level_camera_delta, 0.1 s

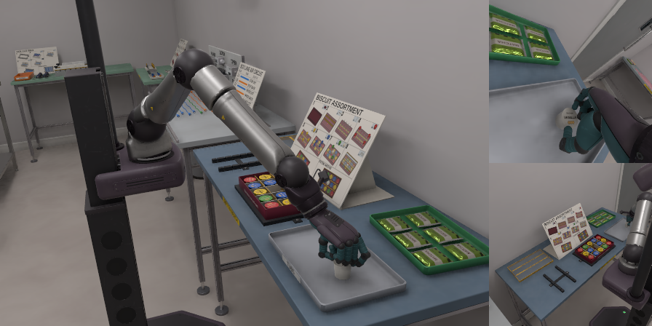R 177 577 889, 0 100 0, 81 0 -58, 22, tips 16 21 106, 17 71 107, 6 43 72, -10 40 64, -21 39 58. Base. Camera 1460, -3 34 94, 100 7 0

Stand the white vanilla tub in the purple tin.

R500500500500500500485t500503500i501497500m500500497r500500497l501501497
